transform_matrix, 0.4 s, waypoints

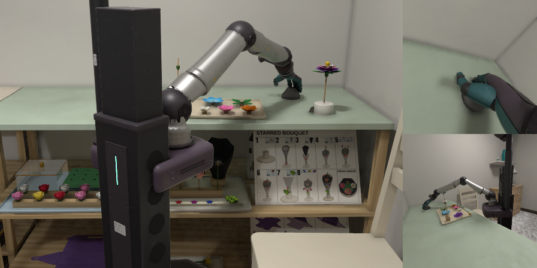R 825 42 791, 11 13 -99, 99 3 11, 27, tips 73 71 89, 18 111 121, 4 115 124, -13 113 117, -29 103 103. Base. Camera -875 -860 1243, 74 59 -31, 63 -78 1
matrix: -0.046 0.993 0.106 0.825 0.990 0.031 0.135 0.042 0.131 0.111 -0.985 0.791; gripper: 0.027; thumb: 0.073 0.071 0.089; index: 0.018 0.111 0.121; middle: 0.004 0.115 0.124; ring: -0.013 0.113 0.117; little: -0.029 0.103 0.103
base: 0.000 0.000 0.000

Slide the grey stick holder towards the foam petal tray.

matrix: -0.042 0.997 0.058 0.774 0.991 0.034 0.133 0.040 0.131 0.063 -0.989 0.794; gripper: 0.007; thumb: 0.073 0.071 0.088; index: 0.020 0.107 0.123; middle: 0.004 0.099 0.127; ring: -0.016 0.104 0.121; little: -0.028 0.104 0.102
